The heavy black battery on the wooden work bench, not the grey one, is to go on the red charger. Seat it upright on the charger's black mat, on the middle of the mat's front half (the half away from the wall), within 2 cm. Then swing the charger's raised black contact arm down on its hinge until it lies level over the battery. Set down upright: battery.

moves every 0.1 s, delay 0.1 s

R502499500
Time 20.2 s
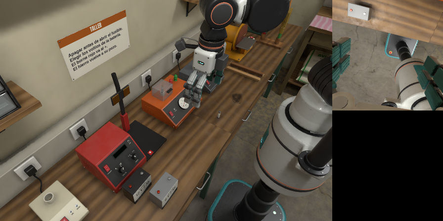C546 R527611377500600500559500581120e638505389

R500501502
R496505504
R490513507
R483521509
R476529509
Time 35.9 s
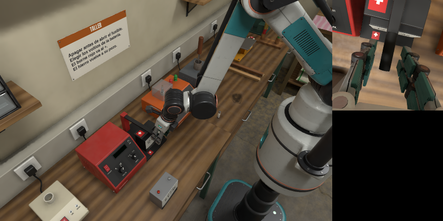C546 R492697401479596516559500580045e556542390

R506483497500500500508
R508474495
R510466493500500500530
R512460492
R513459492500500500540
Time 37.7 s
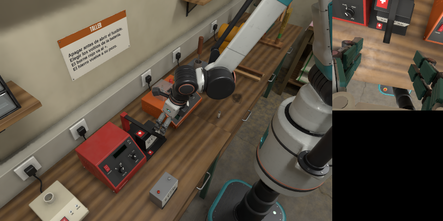C546 R500668395479597516559500580090e582520387

done
